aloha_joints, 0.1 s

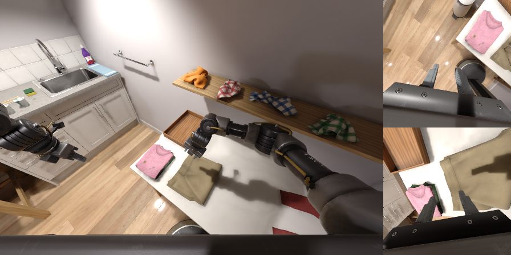R joints 63 10 -84 85 -70 -31 8, 515 6 952, 18 24 -95, -54 -79 -30, 56. L joints 115 80 -120 122 -75 -5 -59, 396 489 1113, 17 -3 -99, -17 -99 0, 41. Torso joints 914. Base. Head 0 48. Camera 129 1 1608, 67 0 -74, 0 -100 0
[2.010, 1.405, -2.101, 2.137, -1.305, -0.082, -1.031, 0.37, 1.108, 0.168, -1.459, 1.476, -1.218, -0.534, 0.148, 0.51, 0.914, 0.000, 0.000, 0.000, -0.001, 0.839]

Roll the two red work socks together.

[2.007, 1.405, -2.102, 2.135, -1.301, -0.084, -1.033, 0.37, 1.147, 0.239, -1.487, 1.634, -1.249, -0.518, 0.261, 0.46, 0.915, 0.000, 0.000, 0.001, 0.001, 0.838]
